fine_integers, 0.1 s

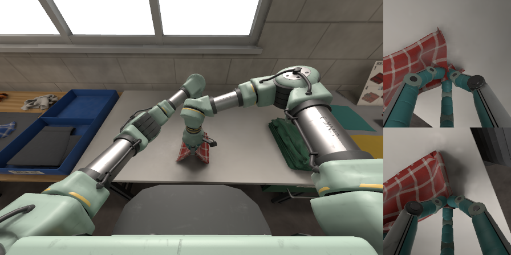R 424 -8 939, 0 0 -100, -46 89 0, 3, tips 0 -9 147, 7 5 148, -9 6 146. L 597 -18 938, 0 0 -100, 100 -6 0, 3, tips 0 6 148, 10 -6 147, -9 -6 147. Base. Head 0 49. Camera 106 -1 1461, 66 0 -75, 0 -100 0
42414,-763,93901,7414,-30524,-28,272,0,-886,14671,685,459,14763,-901,628,14636,59726,-1800,93821,22826,21569,-13,300,0,567,14771,1026,-646,14658,-910,-564,14693,0,0,0,2,8497

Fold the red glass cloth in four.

42438,-792,98179,7546,-30482,-38,2178,0,1331,13307,-2066,-1246,12406,1679,-957,12644,59746,-1776,98137,22742,21674,-20,2331,0,-1840,13209,-1647,955,12599,1882,1071,12534,0,8,1,8,8496
